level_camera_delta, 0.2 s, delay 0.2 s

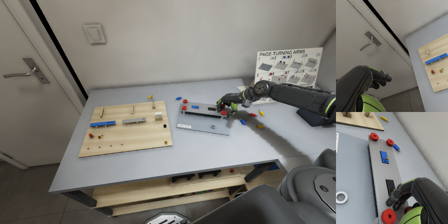R 298 513 498, 0 100 -1, -69 1 73, 39, tips 15 19 124, 24 73 125, 6 74 125, -10 41 66, -21 39 60. L -390 193 141, 0 100 0, 39 0 -92, 96, tips 15 12 123, 21 -106 124, 4 -106 125, -13 -107 122, -28 -104 102. Base. Head -23 46. Camera 569, 0 72 70, 100 0 0

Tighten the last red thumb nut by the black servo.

R499500500500438501501t500500500i500500500m500500500l500500500 L500500501500500500500 B500500500
